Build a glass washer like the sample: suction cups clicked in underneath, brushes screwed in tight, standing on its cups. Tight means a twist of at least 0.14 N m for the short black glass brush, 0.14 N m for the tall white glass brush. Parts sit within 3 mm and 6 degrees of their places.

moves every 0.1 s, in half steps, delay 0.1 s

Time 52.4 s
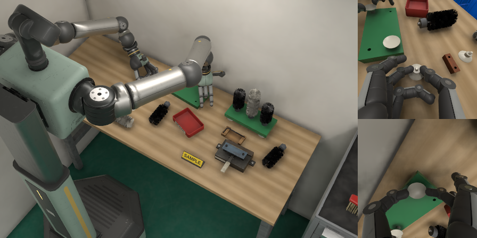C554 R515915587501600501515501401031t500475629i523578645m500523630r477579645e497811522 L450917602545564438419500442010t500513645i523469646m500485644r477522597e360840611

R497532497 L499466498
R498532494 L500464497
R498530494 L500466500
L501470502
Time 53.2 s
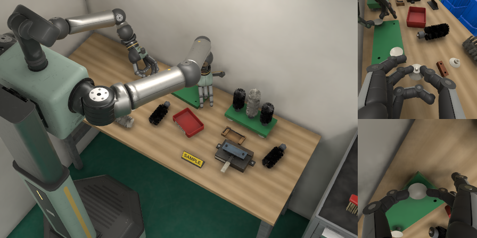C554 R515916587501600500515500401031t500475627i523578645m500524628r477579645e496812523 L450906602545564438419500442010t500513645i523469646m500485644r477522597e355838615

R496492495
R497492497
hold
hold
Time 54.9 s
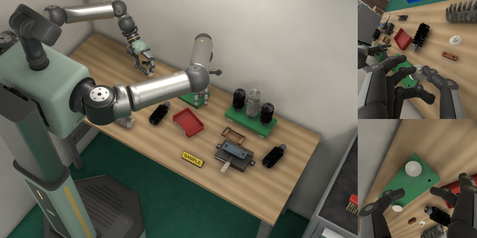C554 R506903583485599507516510402052t500464633i523591638m500534634r477593637e504806509 L451890597540566437422561514011t500519646i523469646m500490643r477522597e352827621

R436446475529494554500i500507494 L501480486528546462500t500493498
R435448478532494554500 L501480486529546460500t500490497m500509496
R435454481534492555500r500504496 L500478484529546460500
R436458485536492553500r500504496 L500478482528546462500e501468504
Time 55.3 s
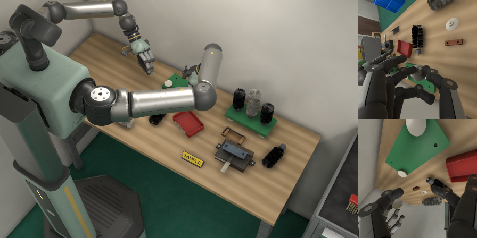C554 R492891578448582525512536407056t500462635i523601630m500536636r477599632e508809490 L452886593538568438454573551011t500520647i523469646m500491642r477522597e352821622

R440462490540492552500i500501499r500503498 L502476483528544462500
R442466493543490553500 L502476483528546462500t500493497
R448472499546490550500r500503497 L500474482528544462500t500491497
R448478506549490550500 L500472482526542463500t500490496
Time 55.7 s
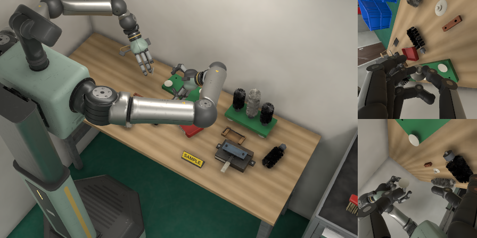C554 R479882576421547539499563422056t500462634i523602629m500536636r477601631e508817479 L453881590537570440497566575011t500519647i523469646m500491643r477522597e351815624

R453486515552490548500 L499476486521532472500
R457492523554490544500 L500482490513522481500
R462500526538494531500 L499492496505512491500t500490496
R469504525520498515500 L499496498
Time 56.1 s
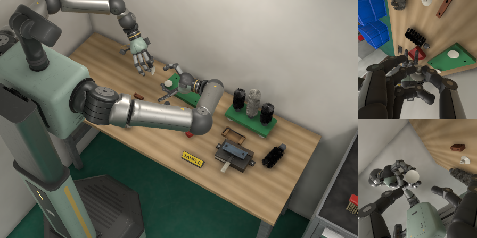C554 R469878579409502541479584450056t500462634i523603629m500536636r477603629e504831482 L454876586538572441529551581010t500518646i523469646m500490643r477522597e351811625

R481502515
hold
R497498500500500500500
hold
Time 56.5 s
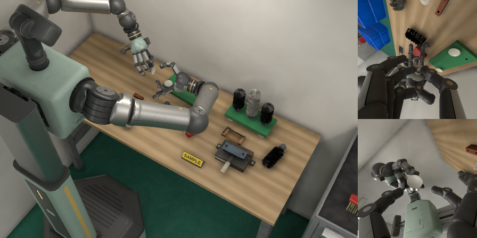C554 R465878582408492539474586457056t500462634i523603629m500536636r477603629e502836486 L454876586538571441531550581010t500518646i523469646m500490643r477522597e351810625

hold
hold
hold
hold
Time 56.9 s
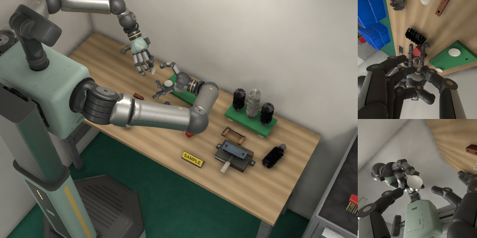C554 R465878582408492539474586457056t500462634i523603629m500536636r477603629e502836487 L454876586538571441531550581010t500518646i523469646m500490643r477522597e351810625

L496500501502500499500
hold
hold
hold
R482494512496500493500t500503496m500497496
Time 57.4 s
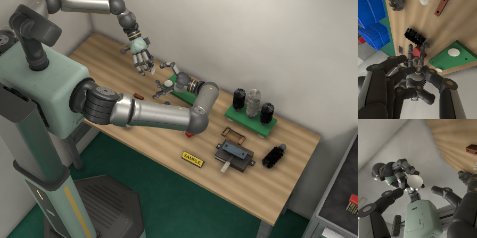C554 R465878582408492539474586457056t500462634i523603629m500536636r477603629e502836487 L454876587538571441531550581010t500518646i523469646m500490643r477522597e351810625

R466490525494498487500t500503499i500499501m500496499r500499501
R467490522t500501499i500500501m500499499r500500501
R473496514499500496500t500501500m500499500 L497498500
R482498507t500502500i500498502m500496498r500498502
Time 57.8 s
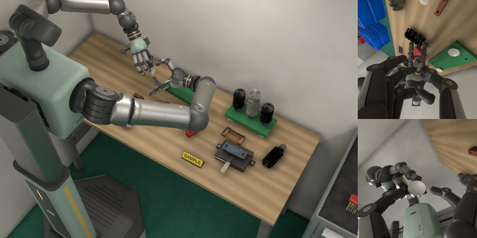C554 R460877586408498539479587454051t500465633i523603629m500533634r477603629e502834488 L454876587538571441531550581010t500518646i523469646m500490643r477522597e351810625

R488498502t500501498i500499500m500500498r500499500
Rt500501500m500498499
Rt500500498i500502498m500502499r500502498
Ri500502498r500502498
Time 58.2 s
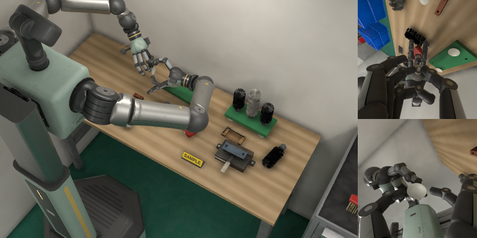C554 R458877587408499539480587455049t500466630i523599632m500532632r477599632e502835488 L454876587538571441531550581010t500518646i523469646m500490643r477522597e351810625

hold
Rt500500499i500504497m500499499r500504497
R497498500499500498500t500504499m500495499
R499498498499500496500t500507499m500492499
R499496498499500496500t500510499m500489499
Rt500507500m500489500
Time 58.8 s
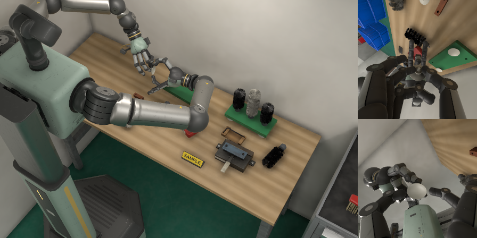C554 R458877587408500539481587454042t500469629i523602630m500529631r477602630e502835488 L454876587538571441531550581010t500518646i523469646m500490643r477522597e351810625

Rt500505500m500495500
Rt500500499m500498499
R494498499t500502499i500497502m500495497r500497502 Lt500504499m500498499
Rt500502498i500495504r500495505 Lt500503499
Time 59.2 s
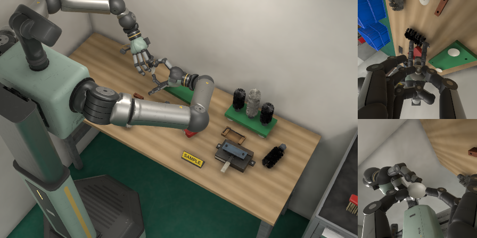C554 R458877587408501539481587454033t500473630i523603629m500524632r477603629e502834488 L454876587538571441531550581010t500518646i523469646m500490643r477522597e351810625

Rt500504498i500494505m500494497r500494505 Lt500503499m500498499
Ri500494505m500495498r500494505 Lt500503499m500498499
R497498500t500505498i500494505m500494498r500494505 Lt500505500m500498499
Ri500493505m500493497r500493505 Lt500507501m500498499
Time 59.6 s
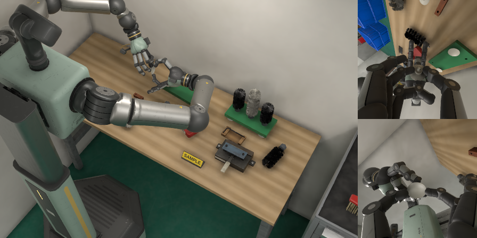C554 R458877587408501539481587454031t500473629i523596634m500522630r477597634e502834488 L454876587538571441531550581016t500521645i523469646m500487642r477522597e351810625

Ri500493504m500492497 Lt500505501m500495501
Rt500506498i500494504m500491497 Lm500495502
Ri500493504r500495503 Lt500501500m500495502
Ri500493504r500494503 Lm500496501
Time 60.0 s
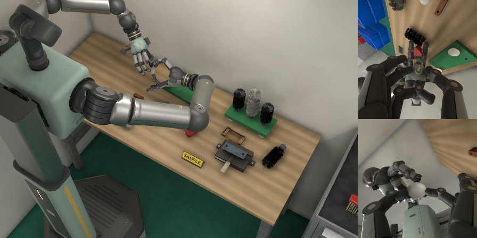C554 R458877587408501539481587454031t500474629i523588640m500522630r477590639e502834488 L454876587538571441531550581026t500526645i523469646m500483642r477522597e351810625

Lm500497501
Ri500495502r500495503 Lm500498501
Rr500495503
R500498497t500507497m500489495r500496502 L493496501m500497502
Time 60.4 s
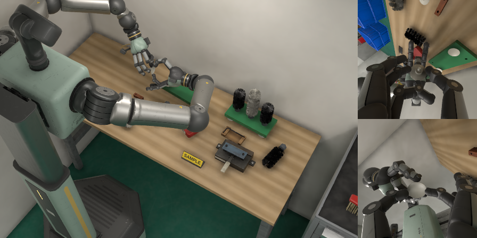C554 R458877587408501539481587454031t500474629i523581644m500522631r477584642e502834488 L454876587538571441531550581030t500527645i523469646m500479644r477522597e351810625

R516500492497500497500t500510496i500501500m500485493r500499500 L478486505503508497500
R535504486496500493500t500510495i500502499m500484492r500501499 L462478511508520494500m500497502
R547508482489502478500t500511495i500502499m500483492 L457478504521546485500
R550512482482502463500m500483491 L459486495533570478500
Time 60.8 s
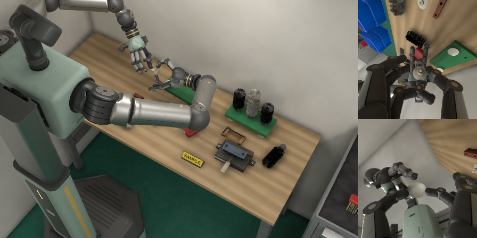C554 R462878586408504539483587453031t500474629i523581644m500522631r477581644e503832488 L450874588536572441538547580033t500527645i523469646m500476646r477522597e348808626

R553514482479502455500t500512495m500482491 L466492487538582474500
R551518484478502454500 L469502481538586474500
R548518486479500452500t500513494i500499501m500480490r500499501 L472510479538586474500e543432480
R545518486479500452500 L472516479540586473500
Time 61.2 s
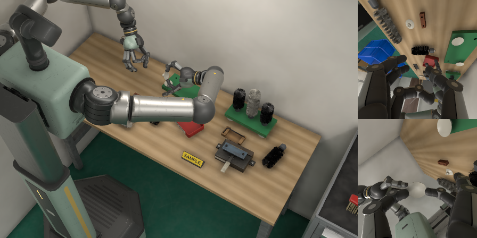C554 R474882582415536538507580440031t500474629i523582643m500522631r477581643e507818487 L442873586518582446584517552034t500527645i523469646m500475646r477522597e354794624

R541520487478502454500t500513493i500497501m500479489r500497501 L472520479540584473500
R542522488476502452500 L474526475540586473500
R541522490476502452500 L477532472538586474500
R539524491476500452500 L476538473538584474500
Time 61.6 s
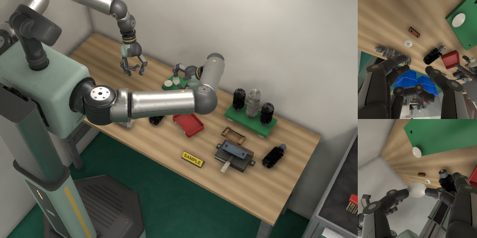C554 R485888579434569530532562428030t500474629i523579644m500522631r477579645e509807489 L437878581507593465599489492034t500527645i523469646m500475646r477522597e361782620

R539528491479500452500 L477544472537582472500
R536528491479502452500 L477548472538582474500
R534530490478502454500 L478554474538580474500
R535532492476502452500i500499501r500499501 L478560474538582474500e530502480
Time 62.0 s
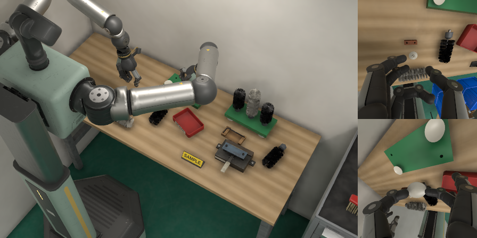C554 R495895577462591517548535420030t500474629i523579644m500522631r477578645e508801495 L432888576511598487571483432034t500527645i523469646m500475646r477522597e367777615

R533536493478502454500 L480564475537580475500e532514482
R529540494480502457500 L484566477532574476500e530532489
R523538497487500472500 L489560480520546483500e525536492
R513534497495500488500 L493548488508518494500e519536495
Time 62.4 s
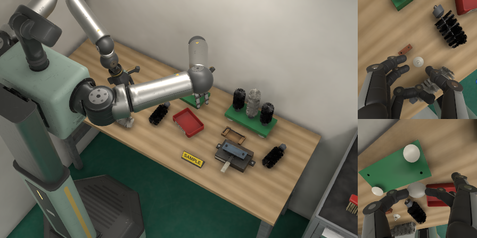C554 R504903575495600502554504416030t500474629i523578645m500522631r477578645e505800507 L429902571527596502517497402034t500527645i523469646m500475646r477522597e374780612

R505522496 L498526494e507530502
Le500512503
L497500500
hold
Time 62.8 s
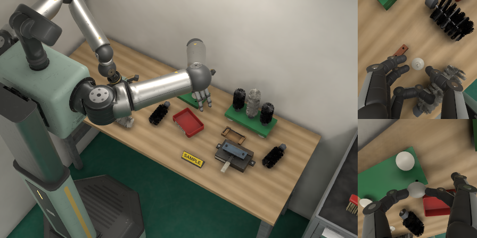C554 R506908575500600500554500416030t500474629i523578645m500522631r477578645e504802509 L428909569530595502510500400034t500527645i523469646m500475646r477522597e376786611

hold
hold
hold
L499498498
hold
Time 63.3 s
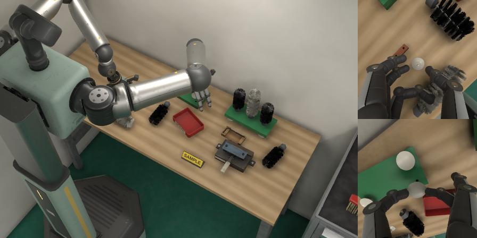C554 R506908575500600500554500416030t500474629i523578645m500522631r477578645e504802509 L428909569530595502510499400034t500527645i523469646m500475646r477522597e376786611

hold
R497508497 L499516498502500499500e498530507
R496520495500498500500 L500534497e493554514
R496522498 L499542496502500499500e499558508
R497516500 L497542497e498556507
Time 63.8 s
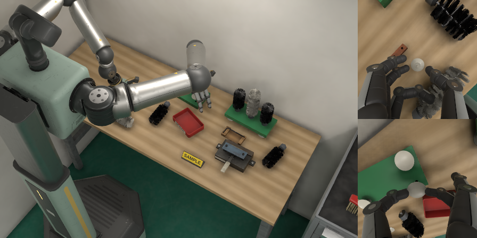C554 R506910575500600500554500416030t500474629i523578645m500522631r477578645e504803509 L429912568531595503510500400034t500527645i523469646m500475646r477522597e376791612

R497510500 L497532497e494546508
R496508498 L497518500e488534507
R497504500 L497504500e494514508
R497510497 L496502498e498506504
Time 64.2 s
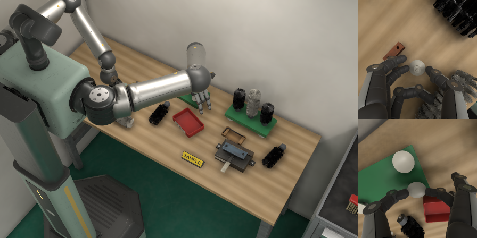C554 R506913575500600500554500416030t500474629i523578645m500522631r477577645e503804510 L429919568531595504510501400034t500527645i523469646m500475646r477522597e374801614

Le498502501
hold
R496498498
hold
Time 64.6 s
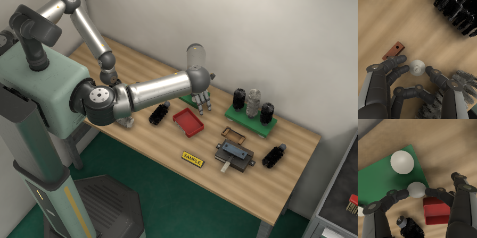C554 R506915575500600500554500416030t500474629i523578645m500522631r477577645e503806510 L429920568531595504510500400034t500527645i523469646m500475646r477522597e374802614

Lt500490500m500507501
Lt500488500m500511497
Lm500512496
Lm500512496
Lt500494499m500511496
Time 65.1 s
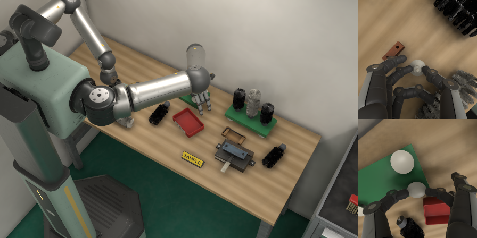C554 R506915575500600500554500416030t500474629i523578645m500522631r477577645e503806510 L429920568531595504510500400017t500518646i523469646m500484645r477522597e374802614

Lt500493498m500511496
Lt500490497m500511495
Lt500488496
Lt500487494
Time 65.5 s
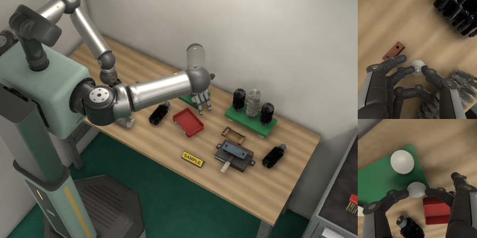C554 R506915575500600500554500416030t500474629i523578645m500522631r477578645e503806510 L429919568531595503510500400012t500517646i523469646m500487644r477522597e374801614

R497498500 Lt500486493
hold
hold
R497502500 L497496500
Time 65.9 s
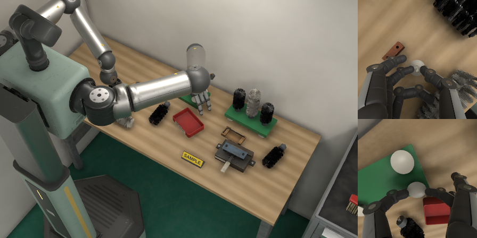C554 R506915575500600500554500416030t500474629i523578645m500522631r477577645e503806510 L429919568531595503510500400011t500514644i523469646m500485644r477522597e374801614

R497508500 L497492500
R497512500 L499484498
R497518497 L499478498
R497522497 L500470500
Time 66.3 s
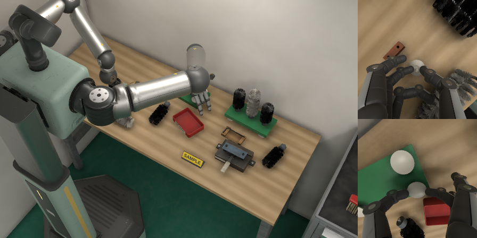C554 R506915575500600500554500416031t500474629i523578645m500523630r477577645e503806511 L429918568531595503510500400011t500514644i523469646m500485644r477522597e374800614

R497528497 L501466502
R497526497 L498464501
L498466501
R497524497 L500470500
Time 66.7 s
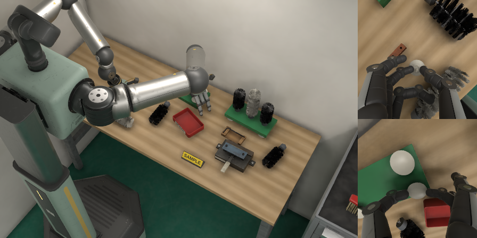C554 R506916575500600501554500416032t500474627i523578645m500524628r477577645e503807511 L428911568531595504510501400011t500514644i523469646m500485644r477522597e373795615

R497522497 L503474500
R497510497 L502482499
R497498497 L500486500
R497492497
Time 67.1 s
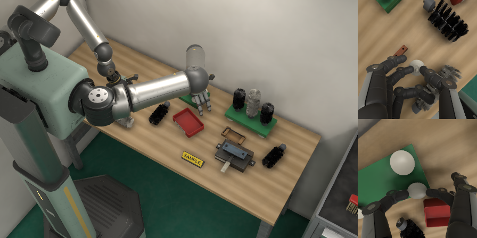C554 R506916575500600500554500416031t500474627i523578645m500524628r477577645e503807511 L429906568531595504510501400011t500514644i523469646m500485644r477522597e372791615

R497488497
R496488498
hold
hold
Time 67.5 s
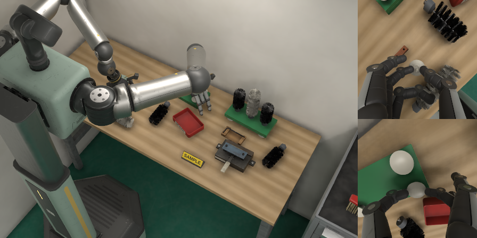C554 R506915575500600500554500416030t500474629i523578645m500522631r477577645e503806510 L429905568531595503510500400011t500514644i523469646m500485644r477522597e372790615

hold
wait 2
R497494500
R499494498
hold
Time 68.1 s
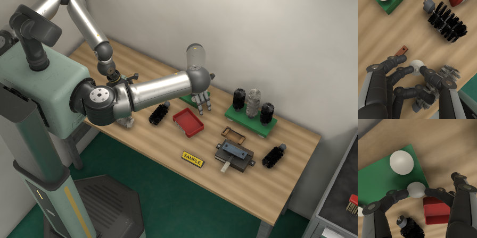C554 R506915575500600500554500416030t500473629i523578645m500522631r477577645e503806510 L429905568531595504510501400011t500514644i523469646m500485644r477522597e372790615

hold
R497496500
hold
Rt500507497m500489495 L504486505497498500500t500502501m500510496
R497498500t500499500m500499500 L516466516494494499500
R497500500m500501500 L526454528482478500500t500501501
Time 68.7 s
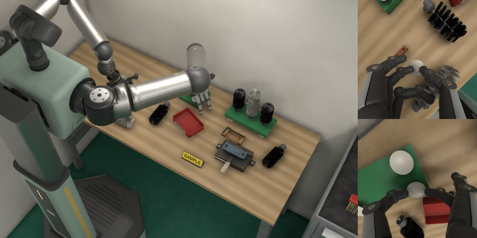C554 R506914575500600500554500416030t500473630i523578645m500521631r477577645e503806510 L429904568531595503510500401011t500514644i523469646m500486644r477522597e371790615

R497502500t500499500 L533452537460456502500
Rt500499500m500502500 L537456542446440503500t500495499
R496496498t500498500 L537462542441432507500t500493498
R494486499t500495500i500502499m500506500r500502499 L533468537441434513500
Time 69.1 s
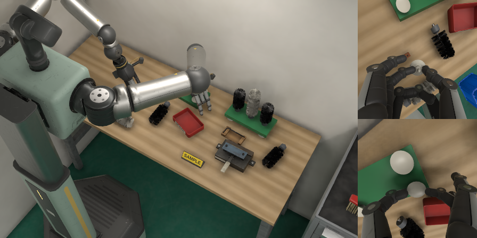C554 R506915575500600500554500416033t500472630i523578645m500523631r477577645e503806511 L437894576531594487539476411012t500518646i523469646m500489642r477522597e360789621

R492468499500502503500t500493500i500513493m500509500r500513493 L532470533439434517500
R484454500501510514500t500491505i500516491m500511504r500514492 L528474528437434521500
R477448501504522530500t500494504i500516490m500509505r500514492 L523480522437436524500
R473450502506528542500i500513491m500505504r500513491 L521482519438438528500
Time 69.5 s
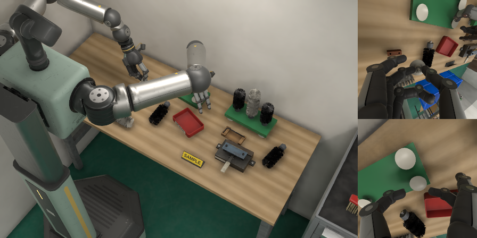C554 R504909575495600501552503414047t500466631i523588640m500531632r477587641e504804509 L445888583532586461578453459011t500517646i523469646m500489643r477522597e352798625

R471454503504530546500i500510493r500511492 L520484518436442532500
R468458503503530547500i500506495r500506495 L516488516434444533500
R466458502503530547500r500504496 L512490511434446536500
R463460502500530547500i500502498 L506492508432448540500
